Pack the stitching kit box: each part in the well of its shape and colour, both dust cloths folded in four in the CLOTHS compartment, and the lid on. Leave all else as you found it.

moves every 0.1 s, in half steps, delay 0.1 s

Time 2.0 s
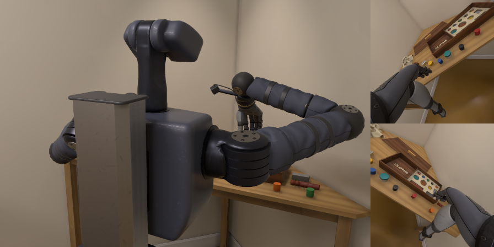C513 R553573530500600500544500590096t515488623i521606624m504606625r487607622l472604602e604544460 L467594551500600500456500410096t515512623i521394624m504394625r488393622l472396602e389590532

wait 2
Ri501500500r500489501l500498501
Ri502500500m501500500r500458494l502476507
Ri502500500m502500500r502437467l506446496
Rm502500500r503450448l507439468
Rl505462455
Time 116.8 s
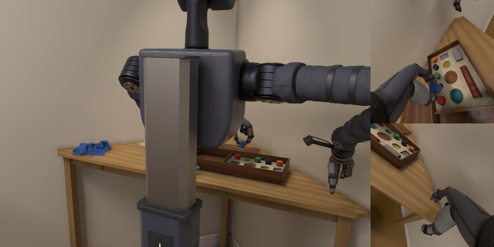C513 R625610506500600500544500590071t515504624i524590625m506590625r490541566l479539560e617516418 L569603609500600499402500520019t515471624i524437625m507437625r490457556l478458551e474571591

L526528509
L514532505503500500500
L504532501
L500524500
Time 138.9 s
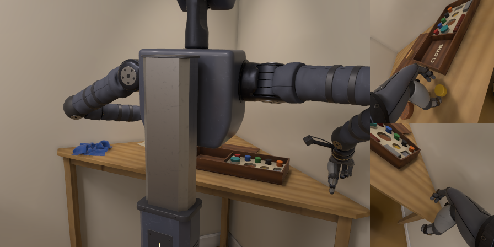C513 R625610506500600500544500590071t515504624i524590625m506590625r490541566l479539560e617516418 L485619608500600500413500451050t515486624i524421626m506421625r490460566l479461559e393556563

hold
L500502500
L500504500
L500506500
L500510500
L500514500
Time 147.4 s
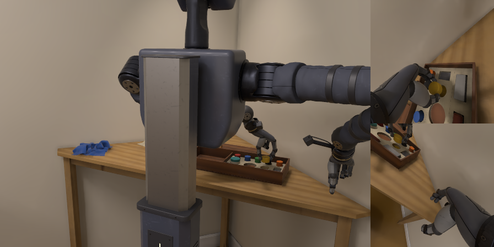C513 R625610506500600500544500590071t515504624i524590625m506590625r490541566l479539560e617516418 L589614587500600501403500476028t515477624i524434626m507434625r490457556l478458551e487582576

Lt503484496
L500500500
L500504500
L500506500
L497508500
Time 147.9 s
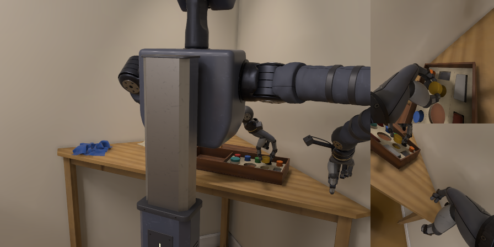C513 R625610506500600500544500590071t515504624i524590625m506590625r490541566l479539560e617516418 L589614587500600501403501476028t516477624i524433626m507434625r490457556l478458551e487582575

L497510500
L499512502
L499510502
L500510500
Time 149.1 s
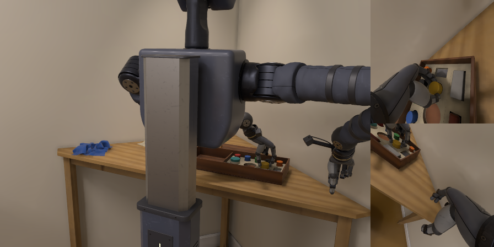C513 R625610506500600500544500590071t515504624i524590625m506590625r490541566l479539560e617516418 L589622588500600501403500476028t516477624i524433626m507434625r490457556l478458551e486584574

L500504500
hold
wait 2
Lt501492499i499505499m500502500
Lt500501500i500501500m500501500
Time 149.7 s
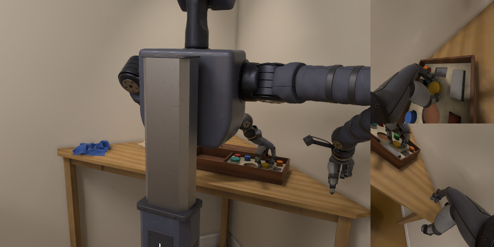C513 R625610506500600500544500590071t515504624i524590625m506590625r490541566l479539560e617516418 L589622588500600501403501476028t516477624i524433626m507434625r490457556l478458551e486584573

Lt500501500i500499500m500499500
Lt500502500i500497500m500497500
Lt500502500i500496500m500496500
hold
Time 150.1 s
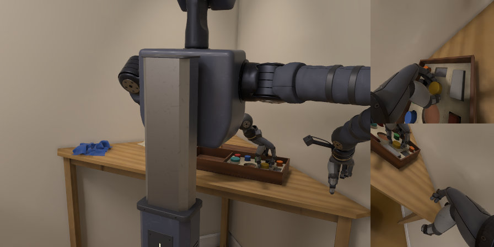C513 R625610506500600500544500590071t515504624i524590625m506590625r490541566l479539560e617516418 L589622588500600501403501476033t516479625i525431626m507432625r490457556l478458551e486584573

Lt500500499i500497500m500498500r500502502l500501501
Lt500499500m500498500r500502506l500500503
Li499499499r500500505l500501504
Lr500500503l501502506
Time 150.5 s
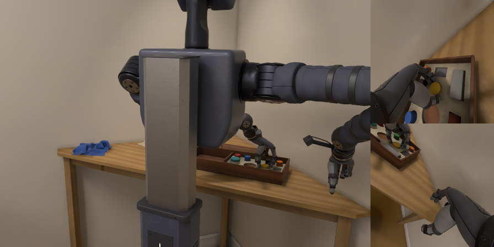C513 R625610506500600500544500590071t515504624i524590625m506590625r490541566l479539560e617516418 L589622588500600501403501476037t516480624i525427626m507428625r490459560l478459553e486584573

Lt499499500r500500502
Lr500500502
Lr500500502l500500502
Lr500500502
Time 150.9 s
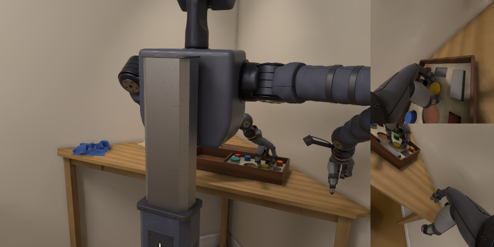C513 R625610506500600500544500590071t515504624i524590625m506590625r490541566l479539560e617516418 L589622588500600501403501476037t515479624i524427625m507428625r490459563l478461558e486584573

Lr500500502l501500501
L498496499r500500502
L498490499
L500478500r500501501
L499462502
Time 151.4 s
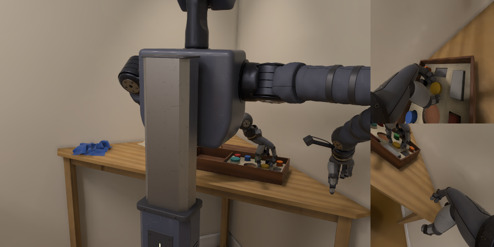C513 R625610506500600500544500590071t515504624i524590625m506590625r490541566l479539560e617516418 L589621587500600501403500476037t515479624i524427625m507428625r490459565l479461559e486583574

L493454503
L484456506500502500500
L470466511499504502500t500501500m499499500
L455480515499506502500
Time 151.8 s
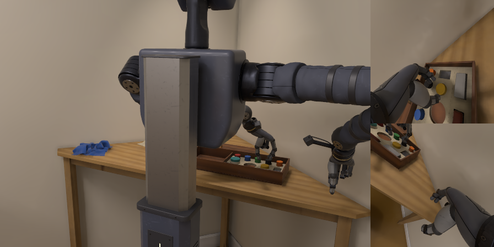C513 R626610506500600500544500590071t515504624i524590625m506590625r490541566l479539560e617516418 L587612588501600501403501476037t515479624i524427625m507428625r490460566l479461559e485582576

L444490519500508500500i500499500m500499500
L439496520500508500500
L437498519498506499500t500501500i500498500m500499500
L437500519497506500500m500499500
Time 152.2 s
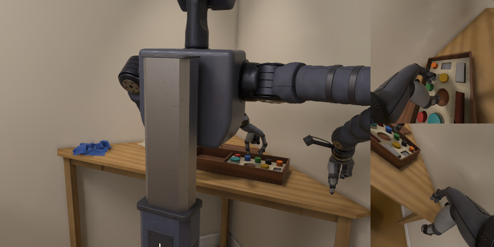C513 R625610506500600500544500590071t515504624i524590625m506590625r490541566l479539560e617516418 L574609592500600501402501482038t515480624i524426625m506426625r490460566l479461559e472583581

L436500521499508502500t500502500m500498500
L436500521500508500500
L439498520500508500500i500499500
L439498520499508502500
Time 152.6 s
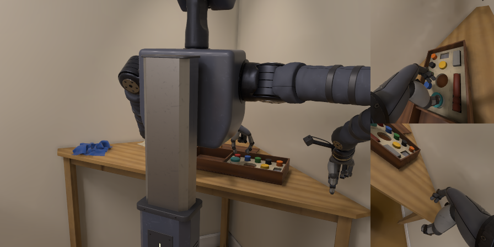C513 R626610506500600500544500590071t515504624i524590625m506590625r490541566l479539560e617516418 L562609596501600500401501487041t515481624i524425625m506425625r490460566l479461559e462582582

L436498521499506502500t500502500i500498500m500499500
L436500521499506502500
L437500519500508500500m500498500
L439498520500508500500m500499500
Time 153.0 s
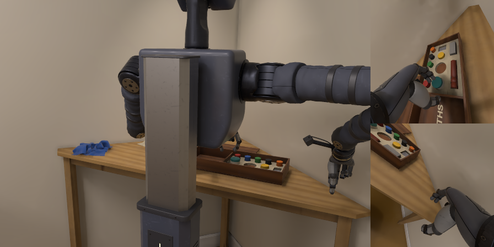C513 R625610506500600500544500590071t515504624i524590625m506590625r490541566l479539560e617516418 L546609602500600500400500493045t514483624i524423625m506424625r490460566l479461559e445579584

L438498522499506502500t501501500i500499500m500499500
L438498522499506502500m500499500
L437500519500508500500t500502500i500498500
L437500519500508500500m500499500
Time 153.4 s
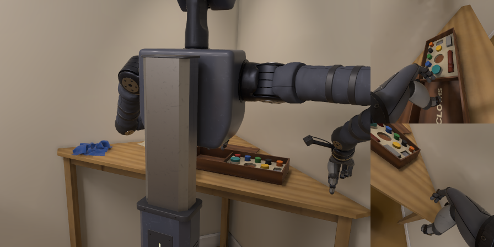C513 R625610506500600500544500590071t515504624i524590625m506590625r490541566l479539560e617516418 L534608606500600500400500497046t515484624i524423625m506422625r490460566l479461559e436577584

L436500521498508499500t500502500m500498500
L438498522498506499500m500499500
L436498521499506502500i500499500m500499500
L437498519499508502500t500501500m500499500
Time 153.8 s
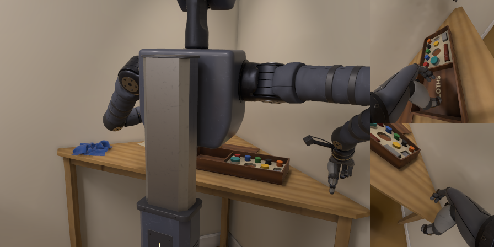C513 R625610506500600500544500590071t515504624i524590625m506590625r490541566l479539560e617516418 L518608611501600500400501504050t515486624i524421625m506421625r490460566l479461559e422570582

L439500520500508500500t500502500i500498500
L438500522500506500500m500499500
L436498521499506502500i500498500m500498500
L437498519499508502500
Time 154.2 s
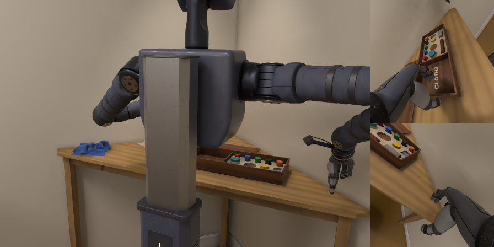C513 R625610506500600500544500590071t515504624i524590625m506590625r490541566l479539560e617516418 L506608615501600500400501509053t515487624i524420625m506420625r490460566l479461559e415566580

L439500520500508500500t500501500
L436500521500508500500
L436500521500506500500t500502500i500499500m500499500
L439500520499506502500
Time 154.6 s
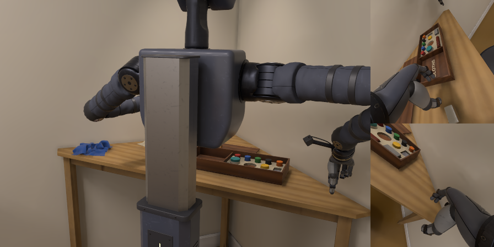C513 R625610506500600500544500590071t515504624i524590625m506590625r490541566l479539560e617516418 L492608620500600500401500515055t515488624i524418625m507418625r490460566l479461559e407561578

L448510517499506502500i500498500m500499500
L459522513500506500500
L473534507
L487540505
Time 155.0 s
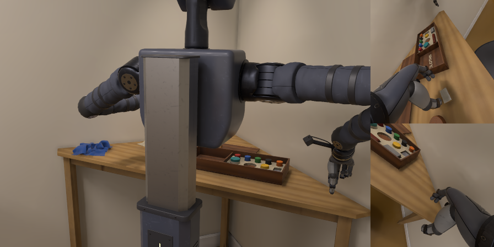C513 R625610506500600500544500590071t515504624i524590625m506590625r490541566l479539560e617516418 L480611624500600500402500519058t515489624i524417625m507417625r490460566l479461559e403558575

L496538502
L500526500
L501516498
hold
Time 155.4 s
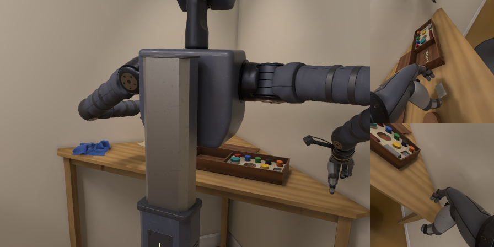C513 R625610506500600500544500590071t515504624i524590625m506590625r490541566l479539560e617516418 L479617624500600499402500519058t515489624i524416625m507417625r490460566l479461559e404560574

hold
hold
hold
L500504500
L500508500
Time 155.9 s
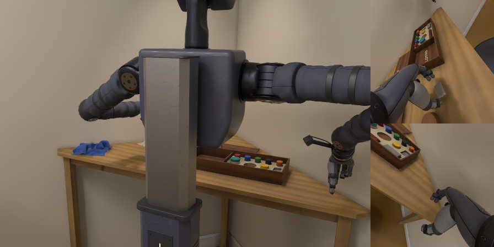C513 R625610506500600500544500590071t515504624i524590625m506590625r490541566l479539560e617516418 L479619624500600500402500519058t515489624i524416625m507417625r490460566l479461559e404561574

L500510500
L500512500
L500514500
L500516500
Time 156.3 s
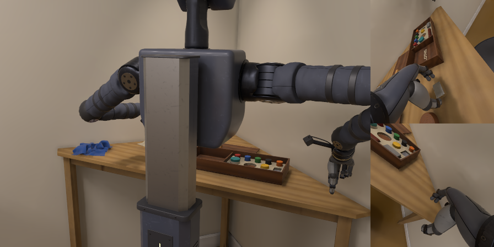C513 R625610506500600500544500590071t515504624i524590625m506590625r490541566l479539560e617516418 L479621624500600500402500519058t515489624i524416625m507417625r490460566l479461559e405562574

L500516500
L500514500502500501500
L499514502
L500512500
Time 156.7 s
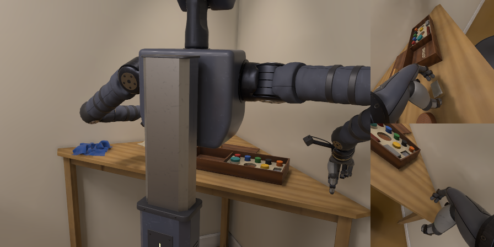C513 R625610506500600500544500590071t515504624i524590625m506590625r490541566l479539560e617516418 L479624624500600500402500519058t515489624i524416625m507417625r490460566l479461559e405563574

L500512500
L500508500
L500504500
hold
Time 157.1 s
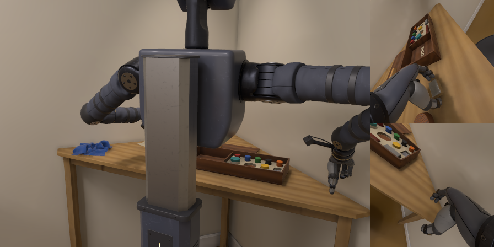C513 R625610506500600500544500590071t515504624i524590625m506590625r490541566l479539560e617516418 L479627624500600500402500519058t515489624i524416625m507417625r490460566l479461559e406564573

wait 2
Lt500491500i500509500m500509500
Lt500488500i500513500m500512500
Lt500488500i500512500m500512500
Li500512500m500511500
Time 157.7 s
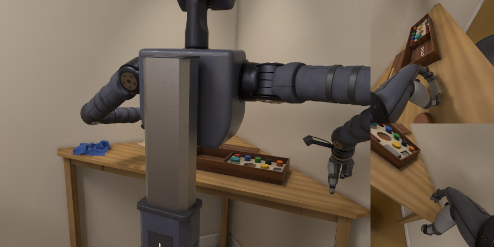C513 R625610506500600500544500590071t515504624i524590625m506590625r490541566l479539560e617516418 L479627624500600500402500519041t515482625i524426625m507426626r490460566l479461559e406564573

Lt501495499i499500500m500502499
Lt501487497i499502499m499503497r500500497l500500498
L500502500t502480496i499503499m499505497
Lt501483496i499507498m499507497r500500497l501500497
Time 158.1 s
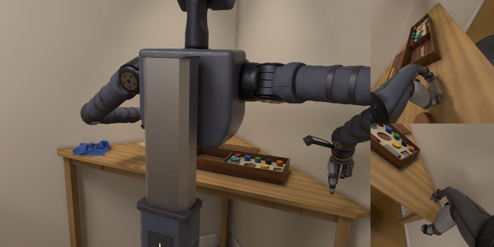C513 R625610506500600500544500590071t515504624i524590625m506590625r490541566l479539560e617516418 L479627624500600500402500519040t515480624i524426625m506426625r490460564l479461558e406564573

Lt501483496i499510498m500511497r500500497
Ll501499498
Lt501483497m500510498r500500497l500500498
hold
Lr500499497l500500498
